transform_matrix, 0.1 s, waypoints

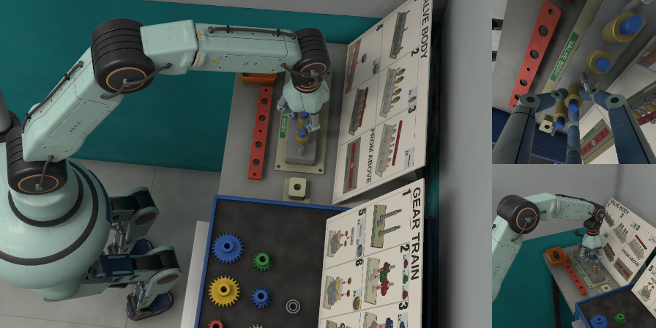R 527 -110 83, 0 0 -100, 87 -50 0, 21, tips 0 -19 146, 15 9 146, -17 9 146. Base. Camera 170 -748 1458, 13 39 -91, 92 -40 -4
matrix: 0.501 0.866 0.003 0.527 0.866 -0.501 0.001 -0.110 0.002 0.002 -1.000 0.083; gripper: 0.021; thumb: 0.000 -0.019 0.146; index: 0.015 0.009 0.146; middle: -0.017 0.009 0.146
base: 0.000 0.000 0.000

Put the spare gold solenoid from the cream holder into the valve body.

matrix: 0.501 0.866 0.004 0.527 0.866 -0.501 0.000 -0.110 0.002 0.003 -1.000 0.079; gripper: 0.007; thumb: 0.000 0.000 0.137; index: -0.006 -0.004 0.131; middle: 0.005 -0.005 0.131
